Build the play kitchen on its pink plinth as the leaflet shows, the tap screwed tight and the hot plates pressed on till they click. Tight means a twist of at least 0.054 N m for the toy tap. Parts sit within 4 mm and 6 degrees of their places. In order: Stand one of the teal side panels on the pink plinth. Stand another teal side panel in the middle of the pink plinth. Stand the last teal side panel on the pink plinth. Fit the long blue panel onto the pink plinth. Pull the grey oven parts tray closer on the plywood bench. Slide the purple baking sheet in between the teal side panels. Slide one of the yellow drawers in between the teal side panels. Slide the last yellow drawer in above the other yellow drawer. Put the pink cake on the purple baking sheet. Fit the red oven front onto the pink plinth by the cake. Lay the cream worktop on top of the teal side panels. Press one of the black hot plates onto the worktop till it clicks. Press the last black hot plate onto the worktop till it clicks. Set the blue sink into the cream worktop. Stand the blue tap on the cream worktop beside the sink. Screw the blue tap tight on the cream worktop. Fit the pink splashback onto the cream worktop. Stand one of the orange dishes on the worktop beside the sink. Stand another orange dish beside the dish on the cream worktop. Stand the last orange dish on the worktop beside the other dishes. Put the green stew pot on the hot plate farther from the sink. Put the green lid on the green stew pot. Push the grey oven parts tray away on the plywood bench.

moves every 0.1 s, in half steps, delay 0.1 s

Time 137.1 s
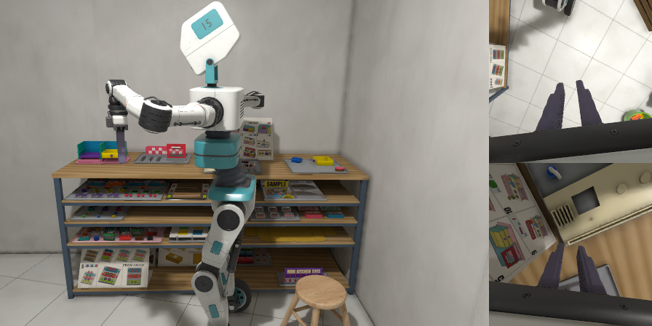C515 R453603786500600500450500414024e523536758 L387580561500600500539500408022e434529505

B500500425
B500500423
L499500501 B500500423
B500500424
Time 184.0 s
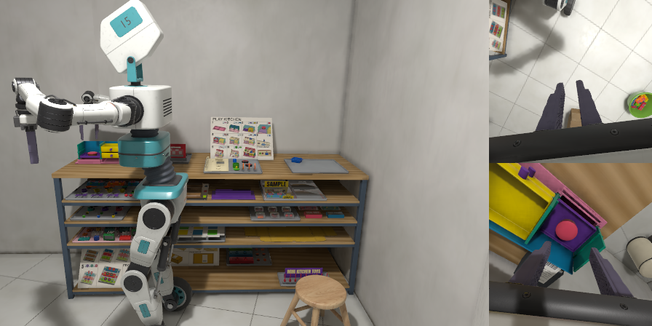C515 R265600764483596522422500438070e349549759 L313580550500600500549500413022e365529499

R500494467497464497500
R503494467497464497500
R504494466497464497500
R504494466499464499500
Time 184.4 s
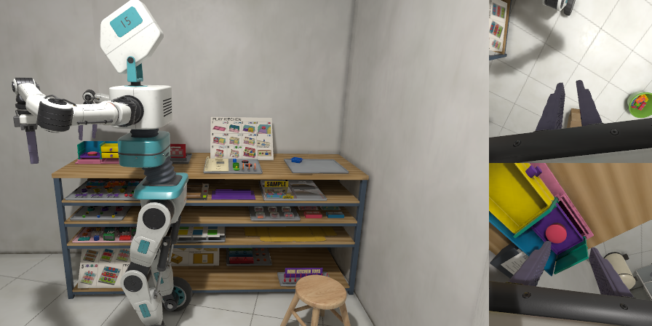C515 R265599757479597515442500418070e351549760 L313580550500600500549500413022e365529499

R507492466499464499500
R509492467498464496500
R510492469498464496500
R512494467498464496500
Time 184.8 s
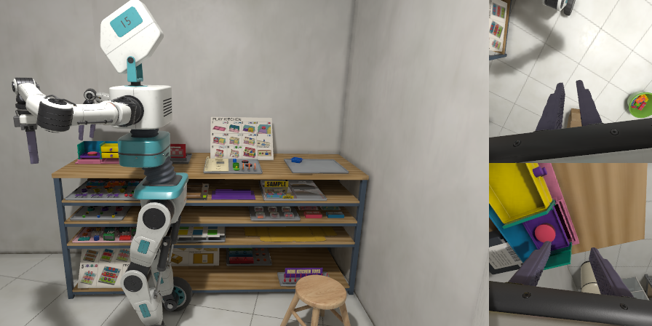C515 R267597749478597508467501406070e353548762 L313580550500600500549500413022e365529499

R514494467500464497500
R516492468500464497500
R517492470498464496500
R517494470498464496500
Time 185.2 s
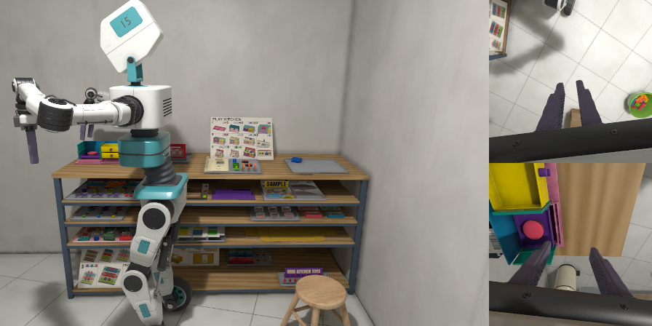C515 R270595742478598502495501400070e355547762 L313580550500600500549500413022e365529499

R519494471500464497500
R522494471500464497500
R522492471498464496500
R522492474498464496500
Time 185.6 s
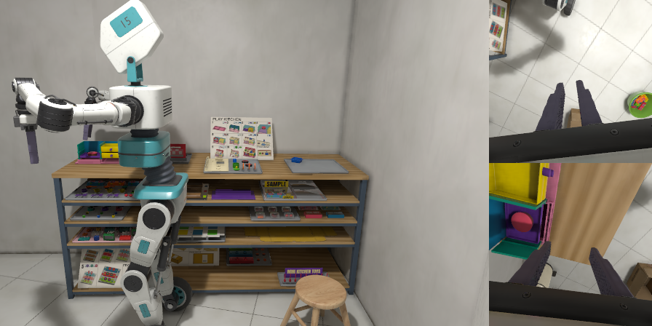C515 R275594736481598496523501403070e356547763 L313580550500600500549500413022e365529499

R522494477500464497500
R523494478503464497500
R525492476501464496500
R523492478501464496500
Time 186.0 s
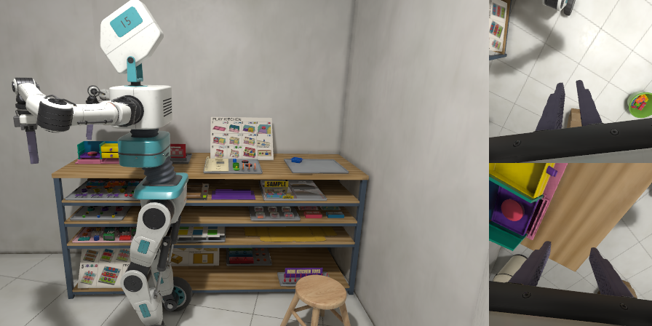C515 R280592730485599493549501413070e357546764 L313580550500600500549500413022e365530499

R525494479500464497500
R526492481501464499500
R526492483503464497500
R525492485503464497500
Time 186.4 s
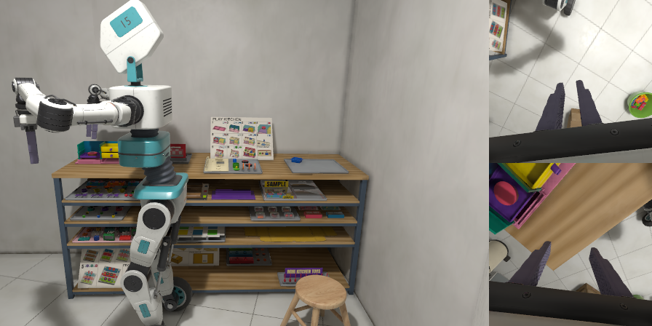C515 R286591726489599490572501430070e358545764 L313580550500600500549500413022e365529499

R523494484501464496500
R525494485501464499500
R525492485501464499500
R525492488503464497500
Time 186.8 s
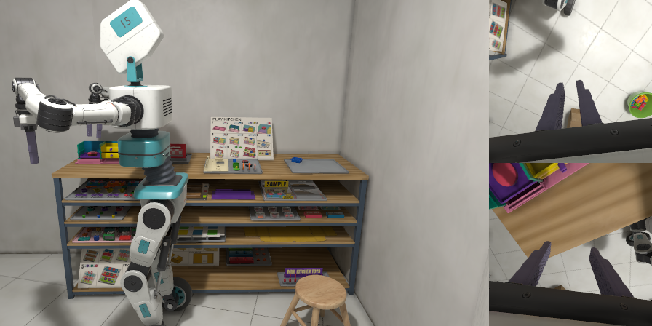C515 R292589723493599489588501453070e359545765 L313580550500600500549500413022e365529499

R524492489503464497500
R522494491503464497500
R522494491503464500500
R522494491503464500500
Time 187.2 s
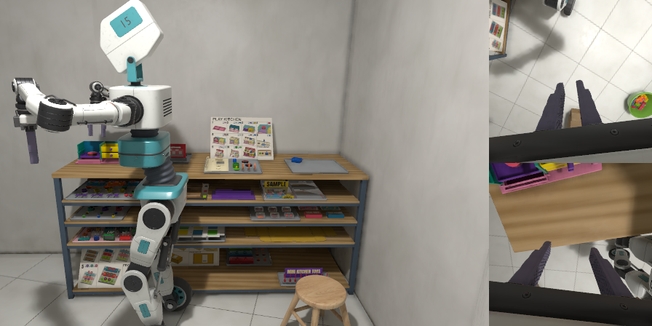C515 R297587721497600490598501479070e359544765 L313580550500600500549500413022e365529499

R521492492503464497500
R520492494501464499500
R520494494503464500500
R520494494503464500500
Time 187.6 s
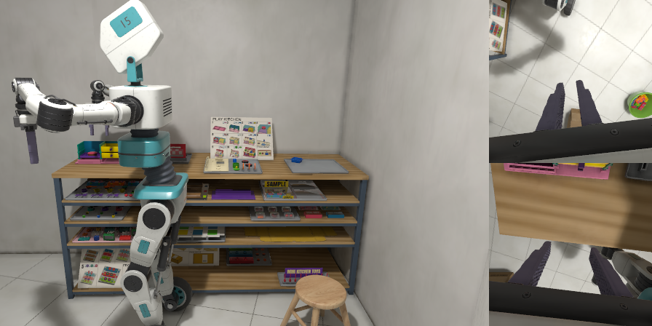C515 R302586719500600492600501507070e359544765 L313580550500600500549500413022e365529499

R517492494503464500500
R515492495503464500500
R515492495503466500500
R514492494503466500500
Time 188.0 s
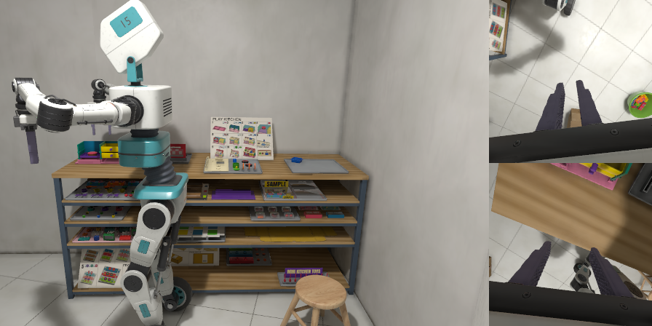C515 R305584718502600495594500535070e360543765 L313580550500600500549500413022e365529499

R514492494503464500500e503492503
R513492495501464501500
R511494494503464503500
R511494494504464501500e497490500
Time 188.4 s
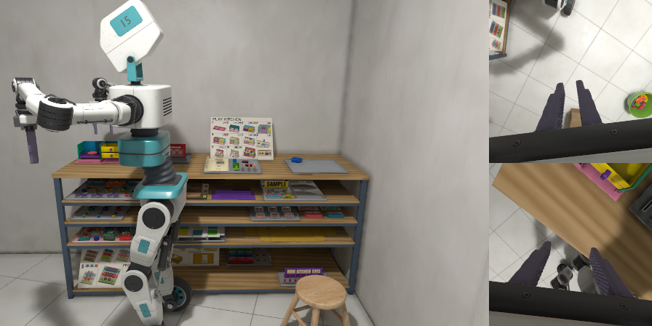C515 R308582717502600497581501559070e360542765 L313580550500600500549500413022e365529499

R510492493501464501500e503486503
R510492493501464501500
R510492493501464501500
R508494494501468501500
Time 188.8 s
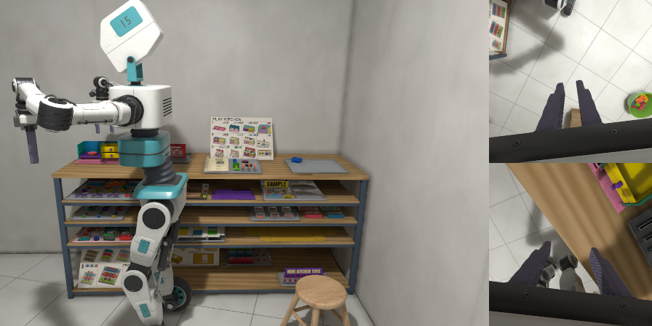C515 R311581715501600499561500579070e360540766 L313580550500600500549500413022e365529499

R506496497501476501500
R503498497500486500500
R501498499
hold
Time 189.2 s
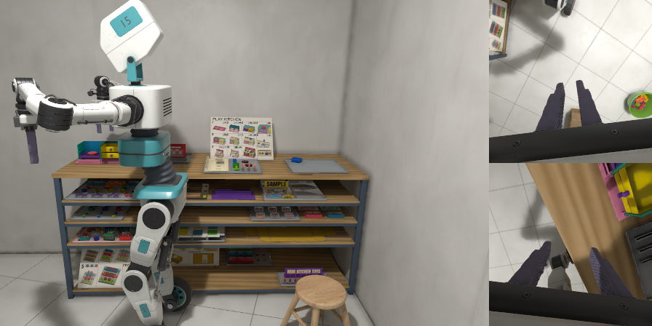C515 R312580715500600500548500588070e360540766 L313580550500600500549500413022e365529499

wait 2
B500500499
B500500496
B500500491
B500500485
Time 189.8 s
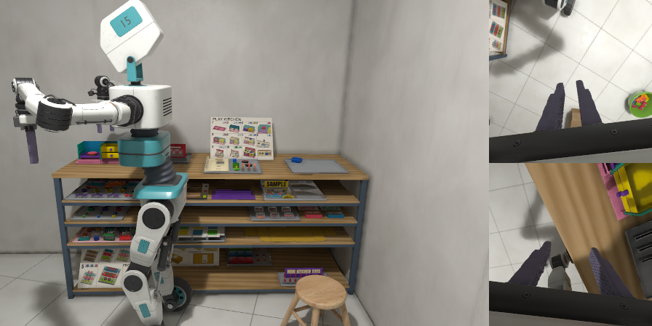C515 R313580715500600500549500587070e360540766 L312580551500600500548500412022e364529499

B500500480
B500500476
L499500501 B500500471
R501500501 B500500467
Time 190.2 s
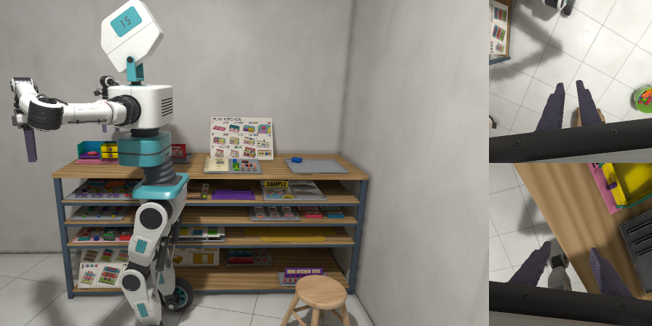C515 R318580721500600500554500584070e368540768 L307580557500600500542500409022e357529501

B500500462
B500500458
B500500453
B500500449
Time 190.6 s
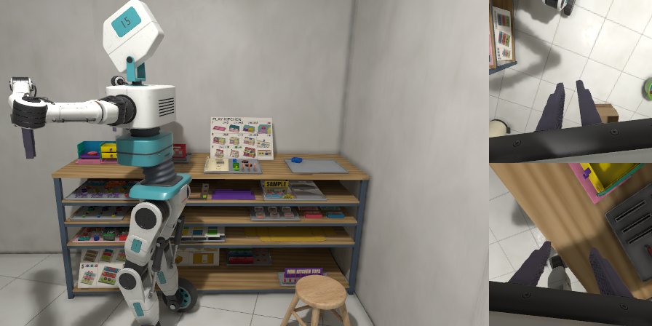C515 R330580730500600500564500577070e384540771 L298580569500600500531500405022e341529507

B500500446
B500500442
B500500438
B500500435
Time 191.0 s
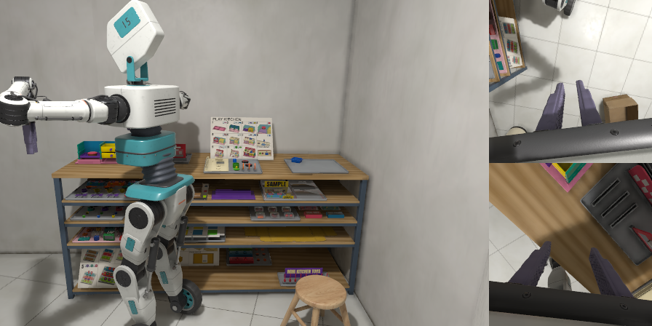C515 R348580741500600500576500564070e408540771 L289580588500600500514500401022e321529519

B500500432
B500500429
R503500500 L500500503 B500500427
B500500425
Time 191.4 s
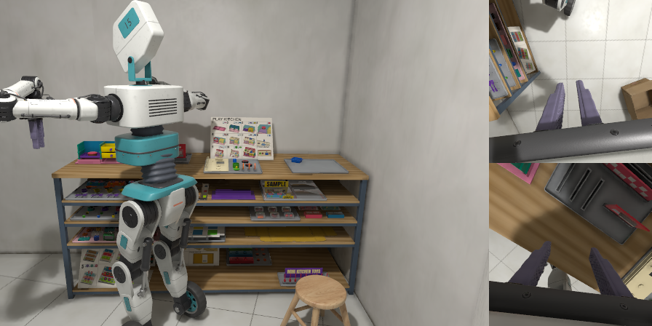C515 R372580750500600500588500547070e436540767 L281580613500600500492500400022e299529538

L500500500 B500500422
B500500420
B500500419
B500500418
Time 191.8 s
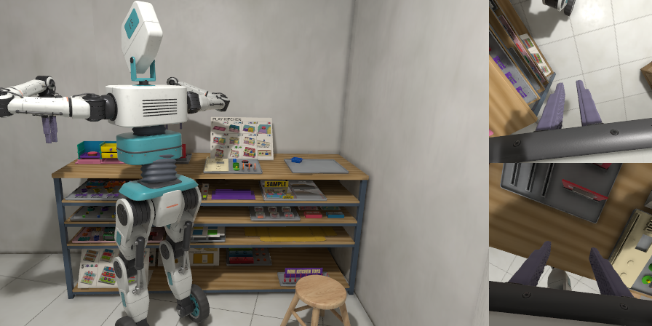C515 R401580753500600500597500524070e468540754 L280580642500600500468500405022e279529565

B500500417
B500500416
B500500415
B500500415
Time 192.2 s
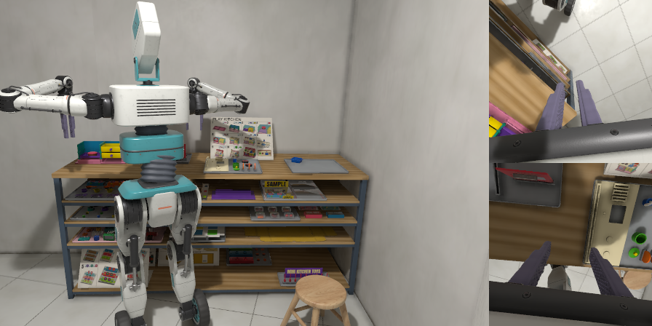C515 R432580749500600500600500498070e496540733 L286580673500600500445500416022e266529598

B500500415
B500500416
B500500417
B500500418
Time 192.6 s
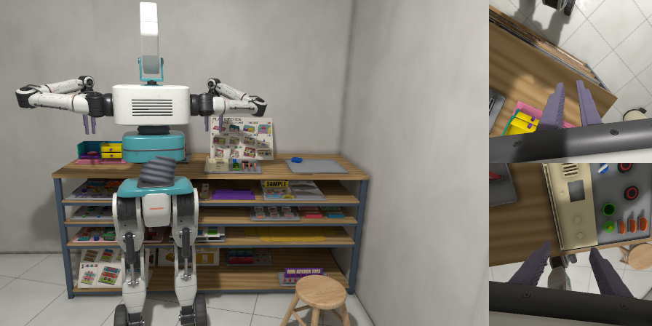C515 R461580737500600500596500472070e519540704 L301580701500600500425500434022e261529635

B500500419
B500500420
B500500422
B500500425
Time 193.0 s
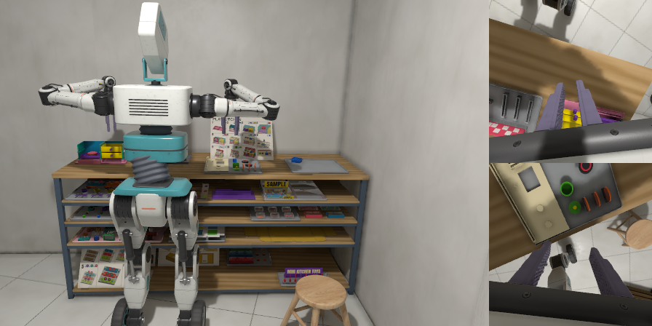C515 R485580718500600500586500449070e533540672 L321580724500600500411500454022e266529670

B500500427
B500500430
B500500433
B500500436
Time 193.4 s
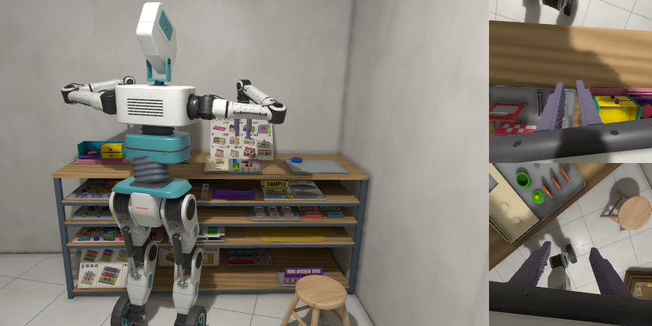C515 R502580697500600500573500431070e539540641 L343580739500600500403500475022e278529699

B500500438
B500500442
B500500446
R499500501 B500500450
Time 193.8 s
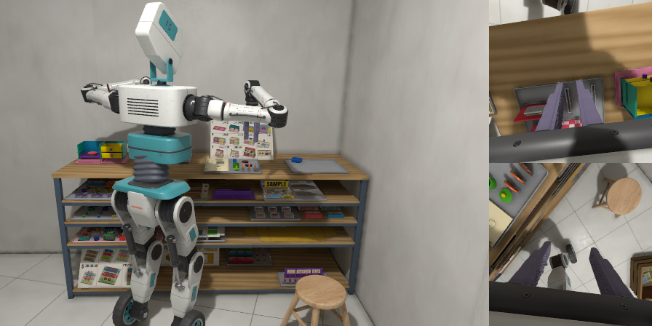C515 R512580677500600500558500419070e538540614 L364580748500600500400500494022e293529721

B500500454
L499500499 B500500459
B500500463
B500500467
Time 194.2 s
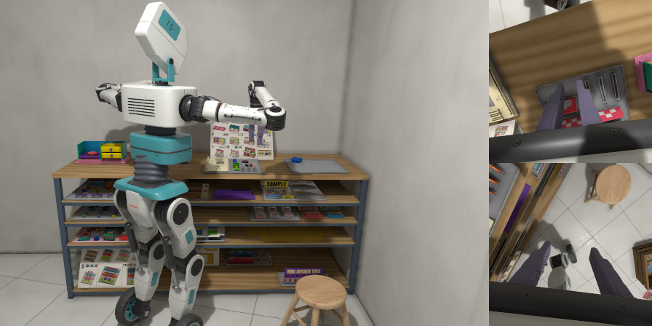C515 R517580661500600500547500412070e534540595 L380580752500600500400500508022e307529736

B500500472
R501500501 B500500477
L499500501 B500500482
B500500486
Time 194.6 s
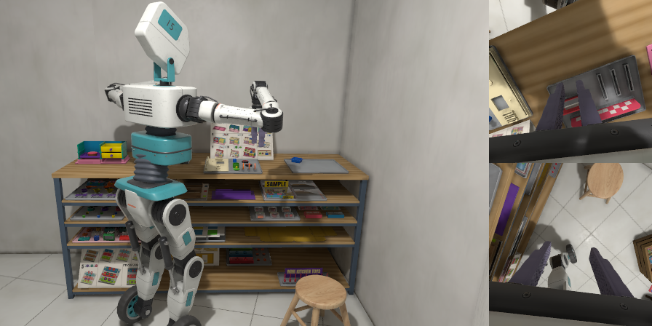C515 R519580652500600500539500408070e530540583 L389580753500600500401500516022e316529743

R499500501 B500500491
hold
hold
L500504506500492500512
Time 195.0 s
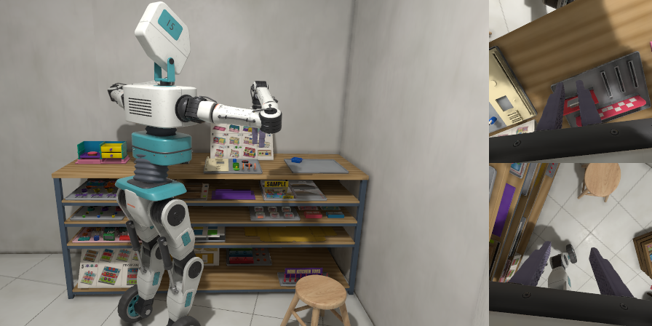C515 R519580649500600500537500407070e528540580 L392580753500600500402500518022e319529746

L502506510500484500500
L503510514500476500500
L504514520500468500500
L504516523500464500500
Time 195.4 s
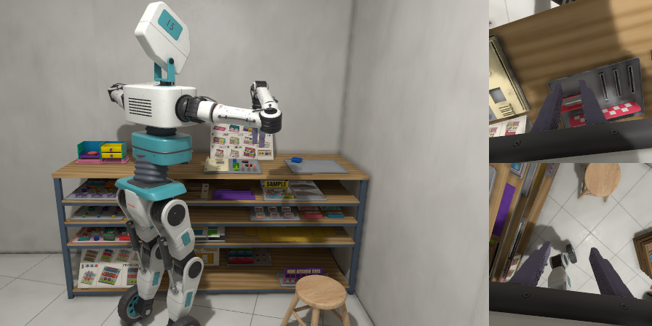C515 R519580649500600500537500407070e528540580 L392582756500600500400500503034e319530746

L505516521501464499500
L504516520501464499500
L502516521500464500500
L504516523500464500500
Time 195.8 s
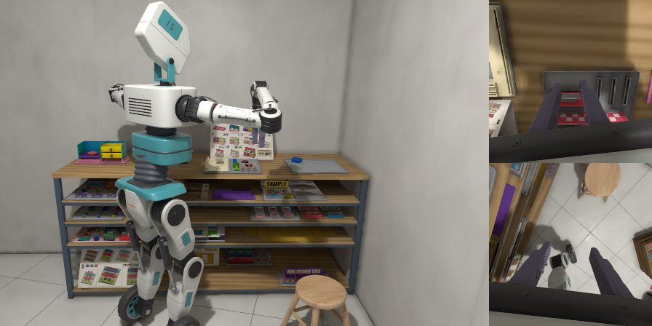C515 R519580649500600500537500407070e528540580 L393585761500600500403500475034e320531746

L504516523500464500500
L504514523500464500500
L504514520501464499500
L504516520503464500500
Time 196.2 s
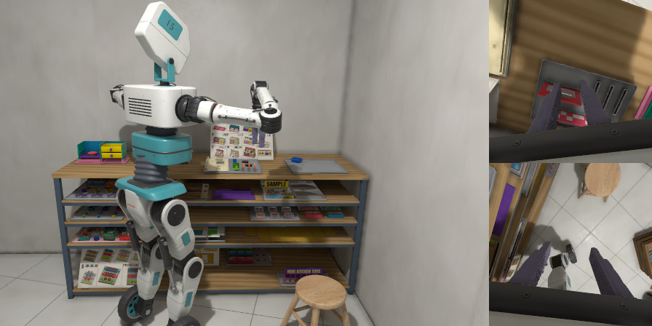C515 R519580649500600500537500407070e528540580 L393589766500600499414500449034e321531747

L502516521501464501500
L504516523500464500500
L505516521501464499500
L505516521501464499500e504496501
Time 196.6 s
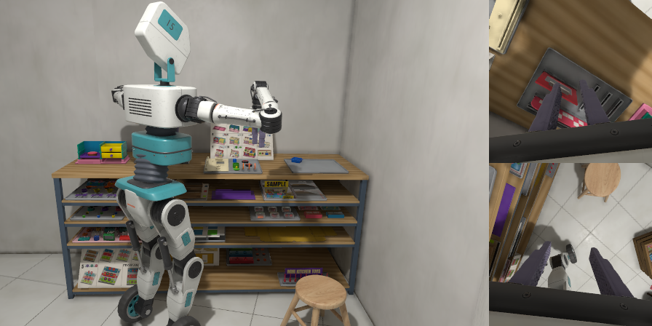C515 R519580649500600500537500407070e528540580 L394592770500600500431500427034e323532748

L504514523500464500500
L504514523500464500500
L502516521500464500500
L502516521501464499500
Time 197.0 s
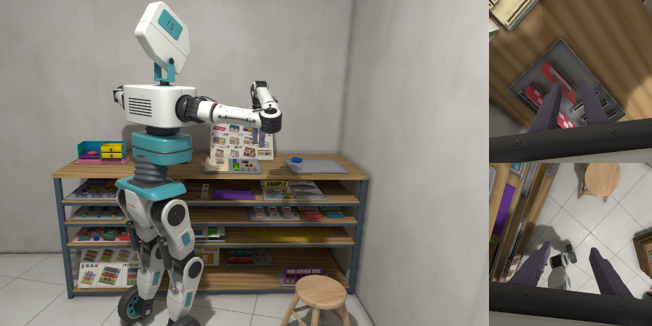C515 R519580649500600500537500407070e528540580 L395596775500600500454500411034e324532749

L505516521501464499500
L505516521500464500500
L504516523501464501500
L502516521503464500500
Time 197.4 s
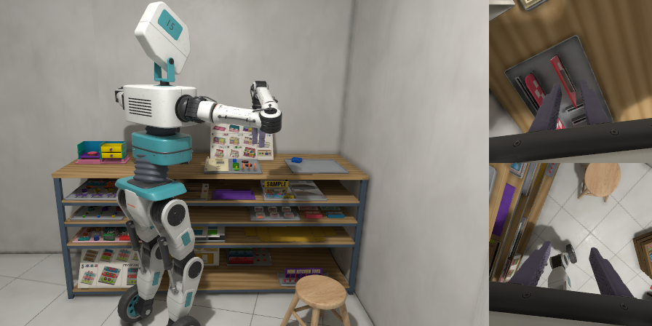C515 R519580649500600500537500407070e528540580 L395599780500600500481500402034e326533750

L504514520501466499500
L503510517500474500500
L502508513500482500500
L500504506500490500500
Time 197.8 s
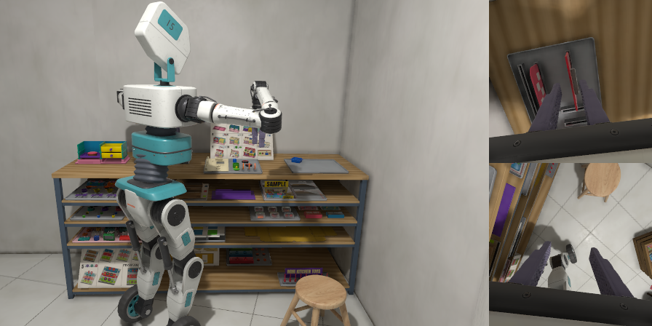C515 R519580649500600500537500407070e528540580 L396602784500600500504500400034e328534751

hold
hold
L499508499
L496518496
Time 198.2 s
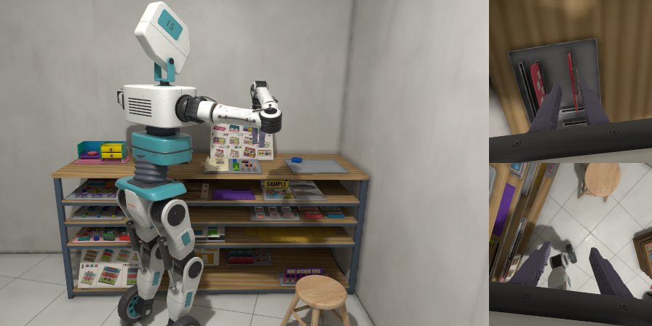C515 R519580649500600500537500407070e528540580 L396603785500600500507500400034e329534751

L493532493
L491540495
L493536496
L497524497
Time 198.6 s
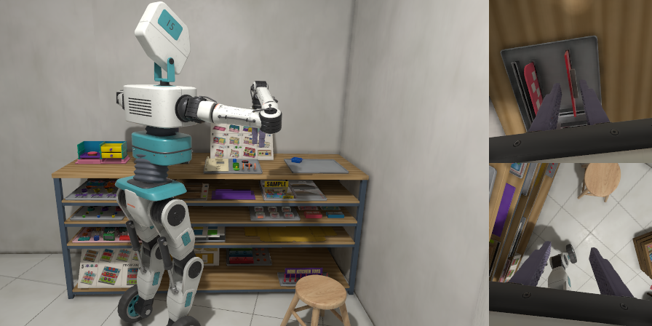C515 R519580649500600500537500407070e528540580 L394610783499600500507500400034e327536751

hold
L500502500
L501500501500500500466
hold
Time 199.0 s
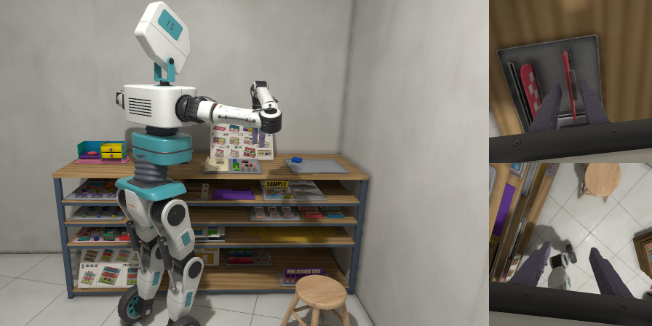C515 R519580649500600500537500407070e528540580 L394612783500600500507500400034e327537751

hold
hold
hold
hold
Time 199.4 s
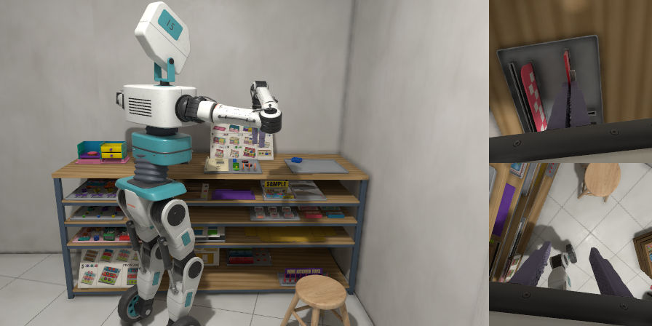C515 R519580649500600500537500407070e528540580 L394612783500600500507500400003e327537751

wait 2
L500486500
L499470499
L487448496
L470434494
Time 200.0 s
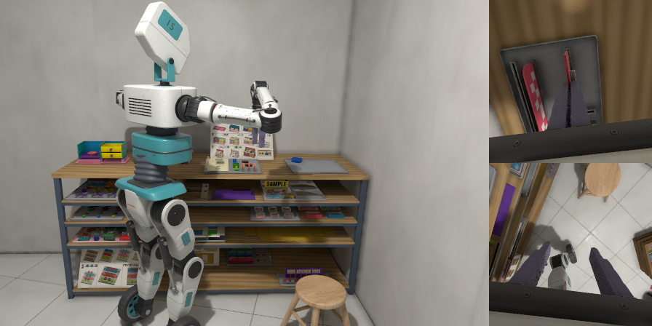C515 R519580649500600500537500407070e528540580 L394609783500600500507500400003e327536751

L440440488
L413456482
L402464479
L399466480499498501500
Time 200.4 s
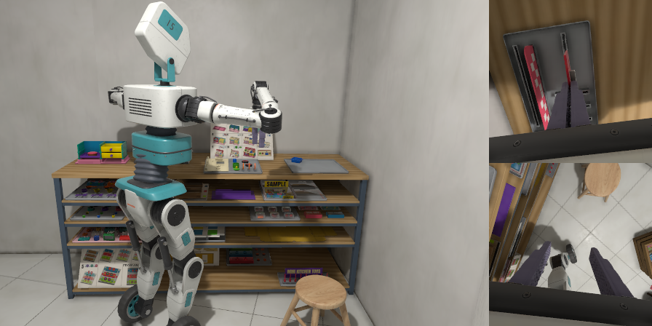C515 R519580649500600500537500407070e528540580 L382596780500600501507501400003e316534744

L402466479
L402464479
L399464480e445510435
Re500504503 L397466478e451516435
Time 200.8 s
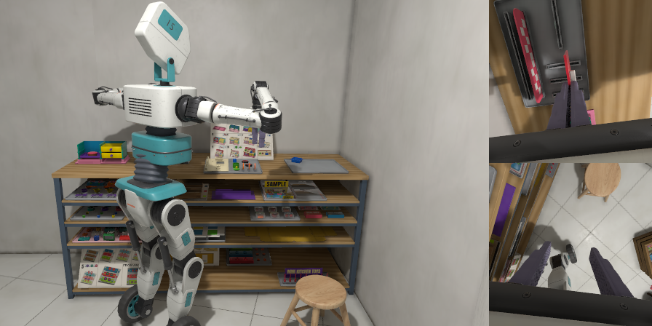C515 R519580649500600500537500407070e528540580 L360589775500600501508501400003e301534730

L399466480499498501500e460516438
L402468479e465508440
Re500498500 L399478480e465494432
Re500498500 L396486480e466476425
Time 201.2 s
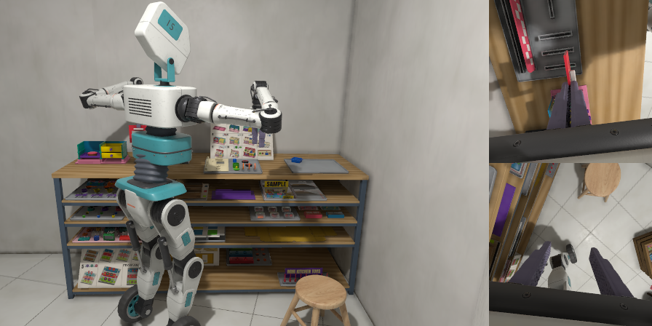C515 R519580649500600500537500407070e528540580 L338581770500600500508500400003e292537715

L394494478e472462419
L394498478e477454419
L394498478500498500500e486446424
L396498480e492454432
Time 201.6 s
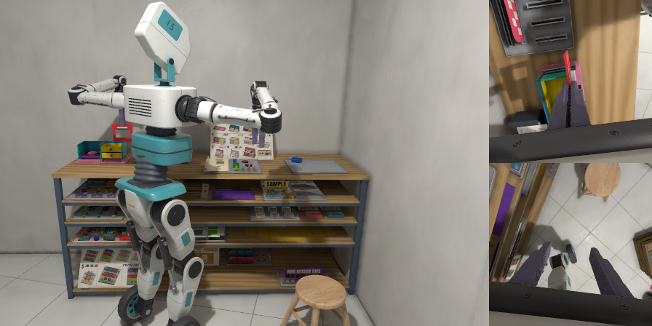C515 R519580649500600500537500407070e528540580 L314579764500600500508500400003e286530697

L393500480
L393500480
L394500478
L397500478500498503500
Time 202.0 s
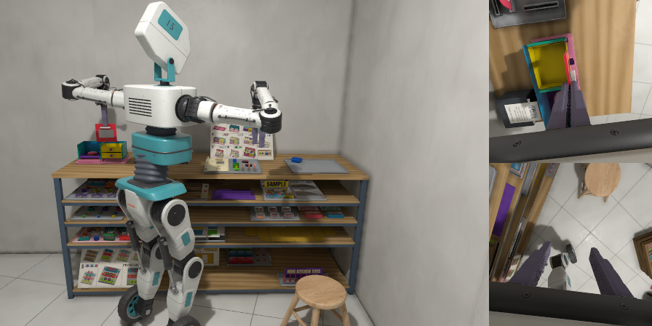C515 R519580649500600500537500407070e528540580 L291579759501600500509500400003e285523685

L403500481
L414502483e498506496
L443508488
L473514494
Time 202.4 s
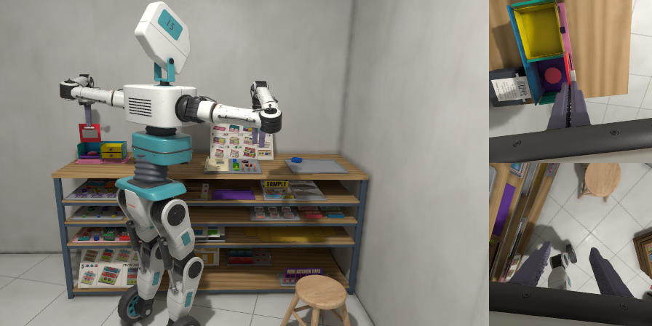C515 R519580649500600500537500407070e528540580 L270579754500600500510500401003e285523681

L490510499
hold
hold
hold
hold
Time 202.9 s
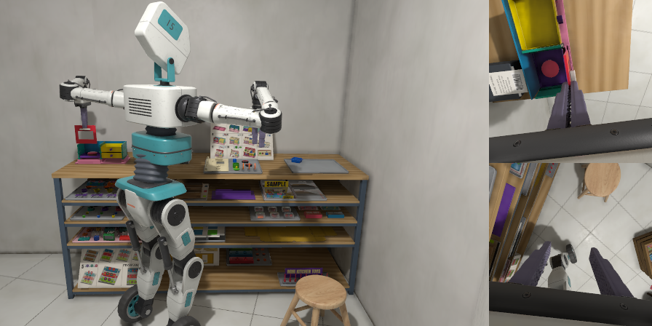C515 R519580649500600500537500407070e528540580 L266581753499600500510500401003e285524681

hold
L501498501
hold
L501500501
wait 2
L506510503
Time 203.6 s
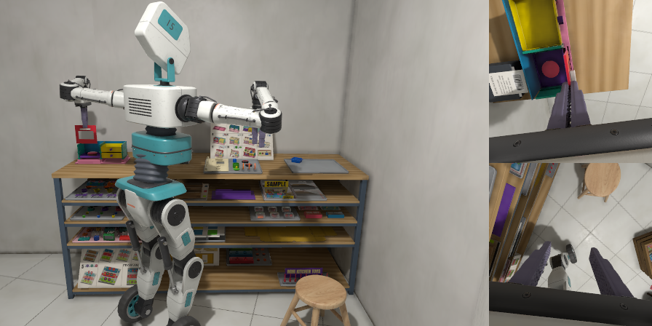C515 R519580649500600500537500407070e528540580 L266581754499600500510500401003e285524681

L510524504500498500500
L507546504
L503568503
L501578501
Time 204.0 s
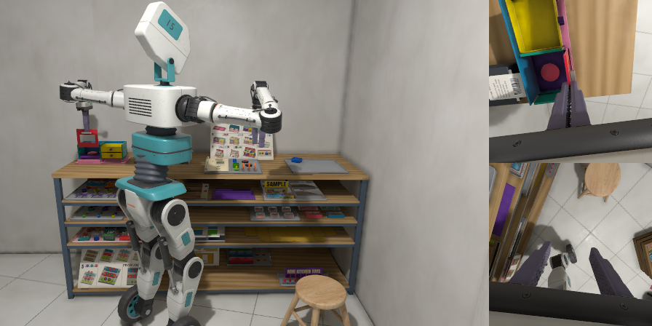C515 R519580649500600500537500407070e528540580 L267589754499600500511500401003e284525681

L500574500e497528503
L500554500
L500534500
L499516499500500500500
